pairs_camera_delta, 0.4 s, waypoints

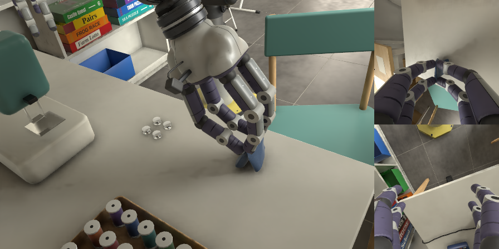R -543 -382 1168, 13 76 64, 53 49 -69, 202, tips 29 -117 235, 29 116 235, -29 116 235, -29 -116 235. L 120 19 650, 50 79 35, -70 13 70, 0, tips 30 11 235, 29 -14 235, -29 -14 235, -29 12 235. Camera 516, -13 -76 -64

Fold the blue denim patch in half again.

R: rotation rx=-0.1 ry=+0.0 rz=+0.0 | L: position x=+9 y=-3 z=-10 rotation rx=-6.2 ry=+7.3 rz=-7.5 thumb thumb_x=+0 thumb_y=-15 thumb_z=-7 index index_x=+0 index_y=+23 index_z=-10 middle middle_x=+0 middle_y=+22 middle_z=-10 ring ring_x=+0 ring_y=-20 ring_z=-9
